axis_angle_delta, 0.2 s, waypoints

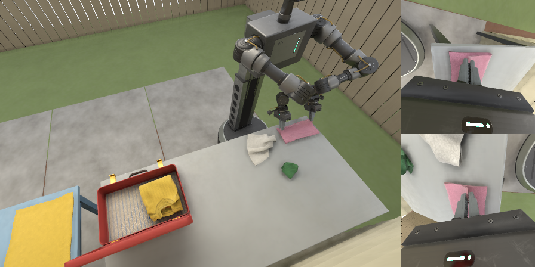R 381 -77 45, 47 -7 -88, -88 6 -47, 5. L 418 152 44, 46 -7 -88, 86 -19 47, 2. Base. Camera 855 -908 1146, -52 24 -82, 46 89 -3

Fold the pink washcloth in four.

right position: -0.9 0.2 -1.3; rotation: -0.58 -0.82 0.00 1.6; gripper: 0.7
left position: -0.9 0.2 -1.2; rotation: 0.03 -0.95 -0.30 1.6; gripper: 0.2
base: 0.0 0.0 0.1
